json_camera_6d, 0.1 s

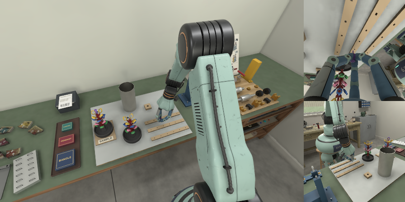R 48 103 810, -23 83 51, 25 55 -79, 0, tips 0 -8 146, 6 3 146, -6 4 146. Base. Camera 736, 0 -68 -73
{"arm": {"position": [0.048, 0.103, 0.810], "rotation": [0.940, 0.060, 0.336, 0.248, 0.554, -0.795], "gripper": 0.000, "thumb": [0.000, -0.008, 0.146], "index": [0.006, 0.003, 0.146], "middle": [-0.006, 0.004, 0.146]}, "base": [0.000, 0.000, 0.000]}

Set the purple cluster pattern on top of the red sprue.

{"arm": {"position": [0.037, 0.089, 0.791], "rotation": [0.913, -0.035, 0.407, 0.369, 0.495, -0.787], "gripper": 0.000, "thumb": [0.000, -0.001, 0.142], "index": [-0.005, -0.003, 0.139], "middle": [0.005, -0.003, 0.139]}, "base": [0.000, 0.000, 0.000]}
